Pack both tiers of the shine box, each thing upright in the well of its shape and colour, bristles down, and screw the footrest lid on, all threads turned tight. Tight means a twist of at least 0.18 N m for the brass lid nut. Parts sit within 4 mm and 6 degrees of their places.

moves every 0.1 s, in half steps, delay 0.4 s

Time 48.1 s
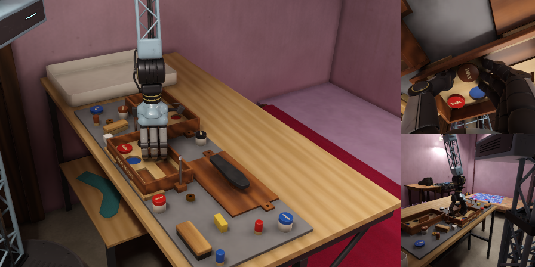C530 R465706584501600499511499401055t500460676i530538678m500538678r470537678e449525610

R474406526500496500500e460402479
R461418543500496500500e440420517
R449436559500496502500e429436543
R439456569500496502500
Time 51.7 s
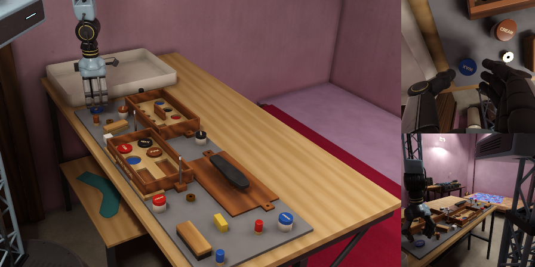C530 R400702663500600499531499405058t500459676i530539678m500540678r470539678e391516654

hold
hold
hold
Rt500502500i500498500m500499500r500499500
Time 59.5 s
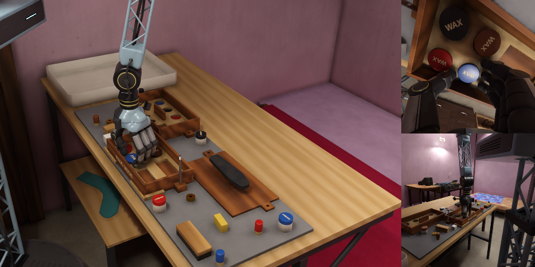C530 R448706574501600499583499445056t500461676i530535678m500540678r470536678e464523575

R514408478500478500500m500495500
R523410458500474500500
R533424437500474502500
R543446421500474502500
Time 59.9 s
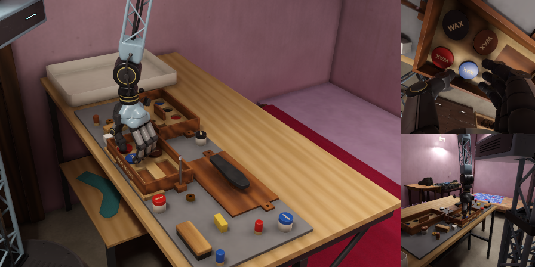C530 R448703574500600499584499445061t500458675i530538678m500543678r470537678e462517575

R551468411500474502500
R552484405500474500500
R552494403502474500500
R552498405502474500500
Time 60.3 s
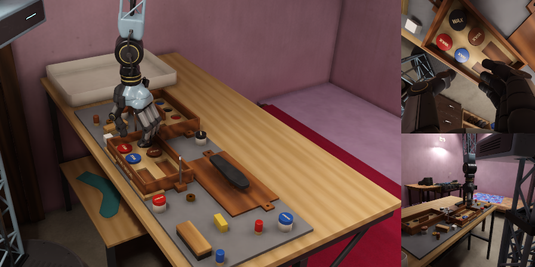C530 R453682566500600499593499463056t500460676i530538678m500538678r470538678e455497567

R552500403500474500500
R552500405500474500500
R552500405500474500500
R552500405500476500500
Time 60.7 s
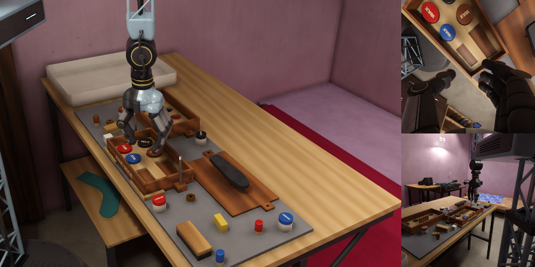C530 R463677548500600499598499480055t500460676i530538678m500538678r470538678e455493546

R550500405500476500500
R550500405500474500500e482518398
R552502405500474498500
R552508405500474498500
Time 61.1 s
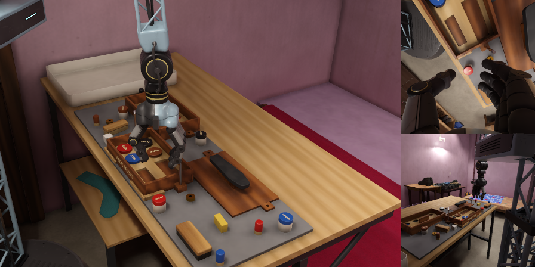C530 R476677524500600500600500503055t500460676i530538678m500538678r470538678e454494525

R551518409500474500500
R549534415500474500500
R539550427502476498500
R527562450502480498500
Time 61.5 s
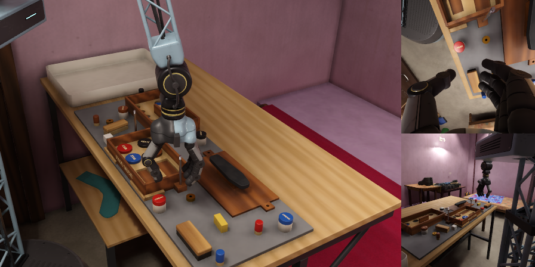C530 R486677506500600500598501520055t500460676i530538678m500538678r470538678e451498503

R515562470500484498500
R508550490498488498500
R504532498498492498500
R500514500
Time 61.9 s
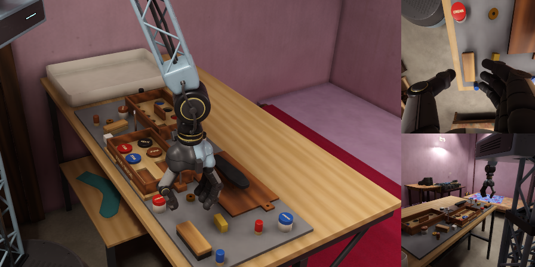C530 R498684485499600500591500541055t500460676i530538678m500538678r470538678e448511485

hold
hold
R500500502
hold
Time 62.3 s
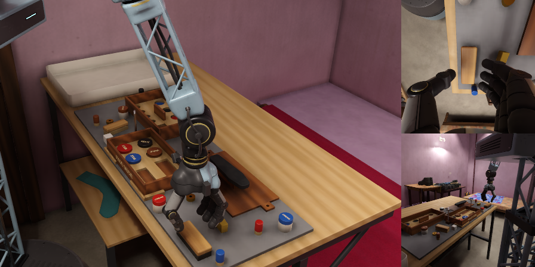C530 R500695481499600500587500549055t500460676i530538678m500538678r470538678e450522481

hold
R502528500500498500500t500501500
R506552500t500502500i500499500
R504556500t500505499i500498500m500498500r500498500
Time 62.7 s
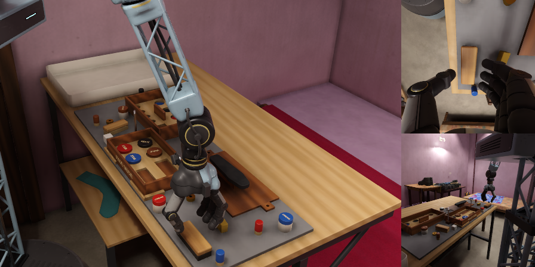C530 R500696481500600500587500550055t500460676i530538678m500538678r470538678e451522481

R502540498t500501500i500500501m500500501r500500501
R498522500i500499500m500499500r500499500
hold
hold
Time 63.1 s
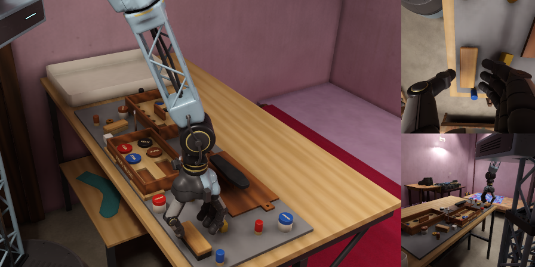C530 R500701481500600500586500551055t500460676i530538678m500538678r470538678e452527481

hold
hold
Rt500499500
Rt500503500i500497500m500497500r500497500
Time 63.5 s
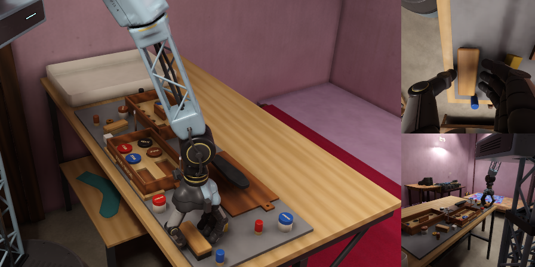C530 R501707481500600500586500551052t500462676i530537678m500537678r470537678e454532481

Rt500505500i500495500m500496500r500495500
Rm500496500
Rt500505500i500496500m500496500r500496500
Rt500499500i500496500m500496500r500496500
Ri500496500m500496500r500496500
Rt500501500i500501500m500500501r500501500
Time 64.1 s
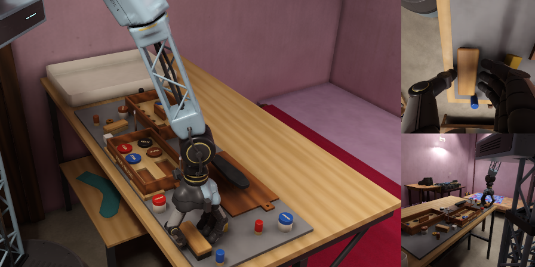C530 R501707481500600500586500551050t500462676i530536678m500536678r470535678e454532481

Rt500510498i500498500m500498500r500498500
Rt500519495i500494498m500494498r500494498
Rt500523493i500489497m500489497r500488497
R500486500i500488497
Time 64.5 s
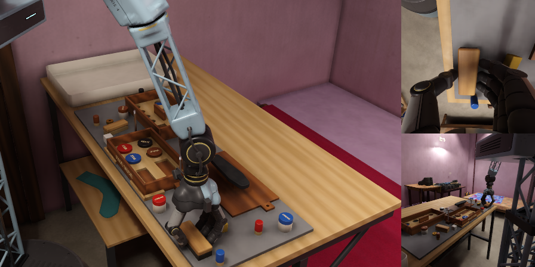C530 R501707481500600500586500551043t500465676i530530678m500531678r470530678e454532481

R500462500i500487497m500488497r500487497
R500434500502500496500t500519494i500488497
R496414504504500494500r500488497
R494400506504500494500i500489497m500489497
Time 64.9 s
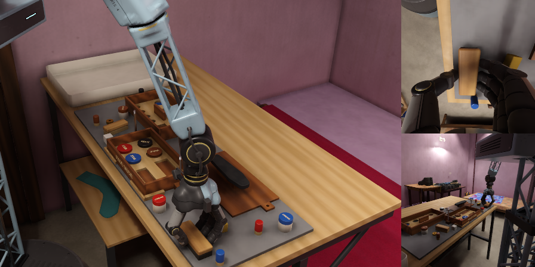C530 R501707481500600500586500551039t500469675i530530678m500531678r470531678e454532481

R494398512506500494500t500518494
R494406522506498494500m500490497r500489497
R489420532504498496500
R487442538504500496500
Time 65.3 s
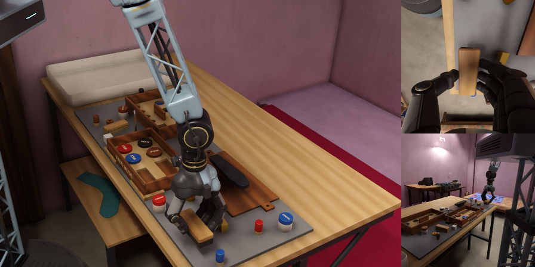C530 R501694481503600501586497551039t500469675i530530678m500530678r470530678e450520481

R489468540
R485488552504500498500
R477498576504500496500
R470500595504500494500
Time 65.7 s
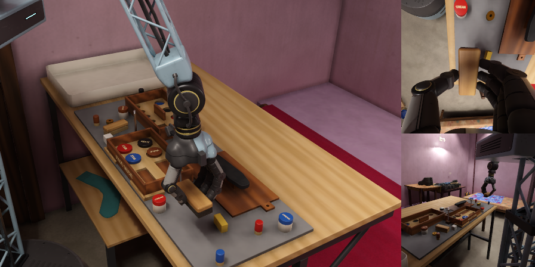C530 R499674486508600504585491551039t500469675i530530678m500530678r470530678e441502481

R468498601504500494500t500517495
R468500599506500494500
R470500597506500494500
R468500597504500494500
